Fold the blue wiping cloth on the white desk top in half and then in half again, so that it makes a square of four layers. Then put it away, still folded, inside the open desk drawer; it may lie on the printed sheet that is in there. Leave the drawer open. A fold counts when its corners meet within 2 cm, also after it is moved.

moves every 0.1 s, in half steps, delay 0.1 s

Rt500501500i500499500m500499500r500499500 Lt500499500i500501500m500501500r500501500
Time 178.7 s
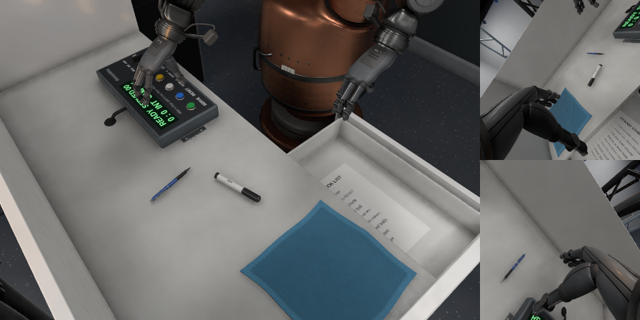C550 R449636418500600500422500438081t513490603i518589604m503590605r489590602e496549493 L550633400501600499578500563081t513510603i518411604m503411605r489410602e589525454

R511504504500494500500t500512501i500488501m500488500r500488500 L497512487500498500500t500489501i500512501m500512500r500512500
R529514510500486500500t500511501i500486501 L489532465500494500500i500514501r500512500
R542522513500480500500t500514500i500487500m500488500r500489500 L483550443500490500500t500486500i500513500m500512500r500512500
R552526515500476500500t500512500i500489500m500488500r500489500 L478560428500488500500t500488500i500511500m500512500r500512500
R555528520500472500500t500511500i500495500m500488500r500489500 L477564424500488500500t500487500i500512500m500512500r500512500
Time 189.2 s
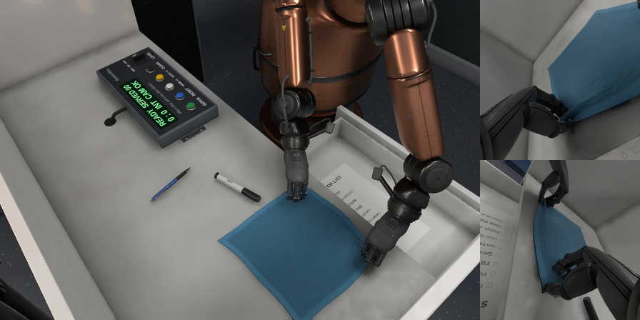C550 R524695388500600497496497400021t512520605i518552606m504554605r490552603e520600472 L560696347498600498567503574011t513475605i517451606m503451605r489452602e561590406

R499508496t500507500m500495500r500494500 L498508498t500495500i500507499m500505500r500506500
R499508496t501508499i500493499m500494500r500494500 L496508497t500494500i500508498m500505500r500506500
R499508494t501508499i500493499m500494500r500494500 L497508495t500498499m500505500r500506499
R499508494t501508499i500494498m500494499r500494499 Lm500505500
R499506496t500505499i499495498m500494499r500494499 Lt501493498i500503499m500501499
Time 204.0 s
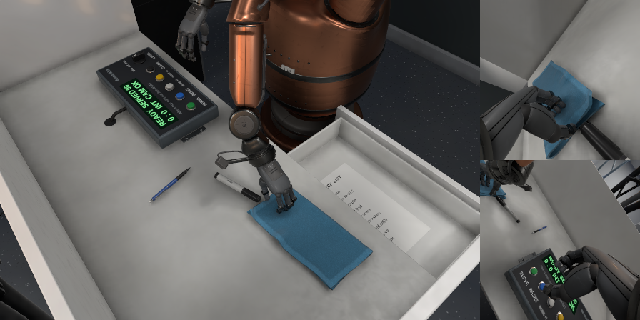C550 R463649470500600500440499420035t513516604i518563606m503564605r489564602e490533516 L509695379501600497436503577029t513482604i518440605m503441605r489440602e506588444

L505504497502500500500t500496500i500504500m500505500r500504500
L505504497t500496500i500504500m500505500r500504500
L503506496i500504500m500505500r500504500
L503506496t500496500i500504500m500505500r500504500
L503504496t500496500i500504500m500504500r500504500
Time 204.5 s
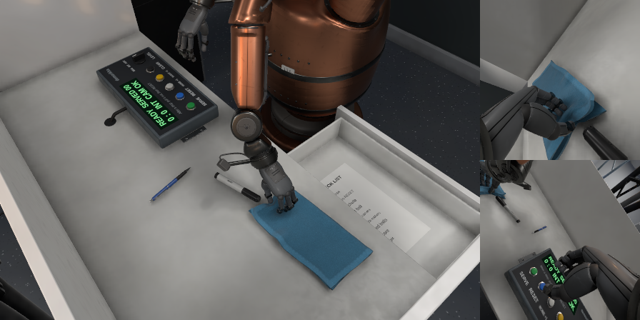C550 R463649470500600499440499420035t513516604i518563606m503564605r489564602e490533516 L510695378501600498436503577019t513478604i518447605m503447605r489446602e507588443

L505506497t500496500i500504500m500504500r500504500
L505506497t500496500i500504500m500505500r500504500
L505504497t500495500i500503500r500504500
L505506497t500494500i500504500m500504500r500504500
L503506496t500493499m500505500r500504500
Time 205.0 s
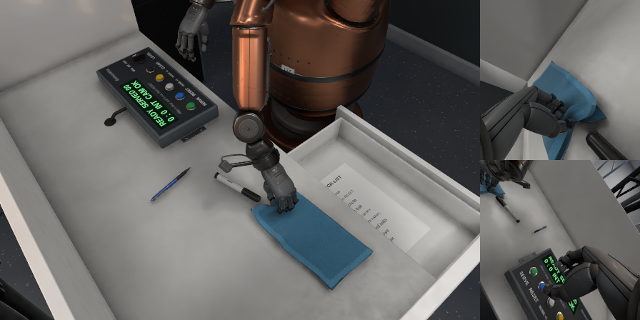C550 R463649470500600499440499420035t513516604i518563606m503564605r489564602e490533516 L511695377501600498436503577010t513475605i518452605m503453605r489452602e507588442

Lt500498499i500504500r500504500
Li500504500m500505500r500504500
Li500504500m500501500r500505500
L500506502i500505500r500505500
Li500505499
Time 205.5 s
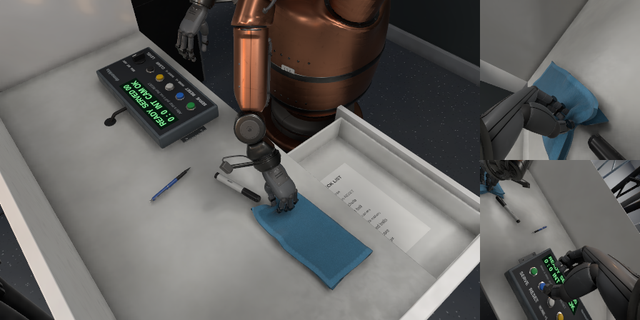C550 R463649470500600499440499420035t513516604i518563606m503564605r489564602e490533516 L512695376501600498436503577008t513477605i518457606m503456606r489459602e508588442

Lt500495499i500502499m500501499
Lt501486497i499506498m500504499
Lt502478494i499510496m500506498
Lt502474491i499512495m500507497
L502494498t502475491m501507497
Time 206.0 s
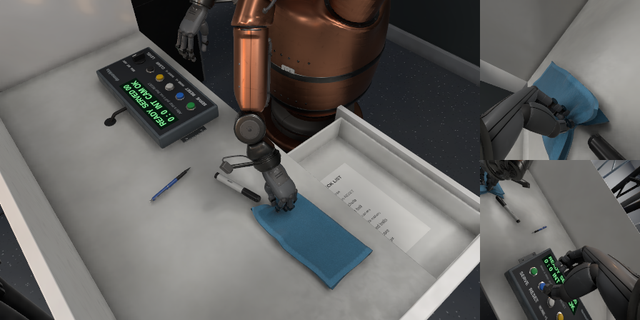C550 R463649470500600499440499420035t513516604i518563606m503564605r489564602e490533516 L512695376501600498436502577004t513475605i518459605m503457605r489461602e508588442

L506478493505500503500t502475491i499513494m501507497
L511460488509500506500e538446465
L518444481512502511500m500507497e562428448
L524438472516502514500i500515493
L533444462518500514500t502476490
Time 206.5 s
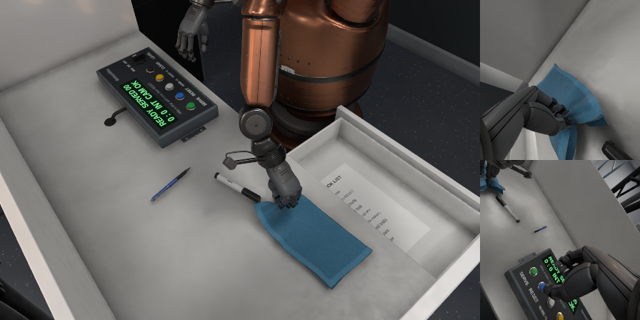C550 R463649470500600500440499420035t513516604i518563606m503564605r489564602e490533516 L515684372494600507437491577002t513473605i517458605m502459605r489461602e520573432

L540456455519500516500
L546474448521500519500
L547490442523500519500m502507497
L549508443523500519500e614534434
L548522445521502519500t503475490e611556440
